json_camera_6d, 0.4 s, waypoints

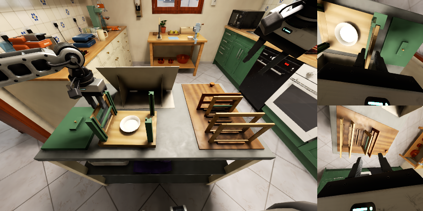R 296 -128 322, 7 39 92, -52 -77 37, 46. L -258 1 456, 0 70 71, -100 -1 1, 28. Base. Head -5 46. Camera 506, 0 -70 -71
{"right": {"position": [0.296, -0.128, 0.322], "rotation": [-0.851, 0.505, -0.146, -0.521, -0.771, 0.367], "gripper": 0.046}, "left": {"position": [-0.258, 0.001, 0.456], "rotation": [-0.016, 0.713, -0.701, -1.000, -0.009, 0.013], "gripper": 0.028}, "base": [0.000, 0.000, 0.000], "head": [-0.093, 0.794]}

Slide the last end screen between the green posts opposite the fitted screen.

{"right": {"position": [0.326, -0.100, 0.427], "rotation": [-0.978, 0.197, -0.071, -0.199, -0.770, 0.606], "gripper": 0.035}, "left": {"position": [-0.279, -0.043, 0.390], "rotation": [0.231, 0.749, -0.622, -0.973, 0.185, -0.138], "gripper": 0.028}, "base": [0.000, 0.000, 0.000], "head": [-0.091, 0.794]}
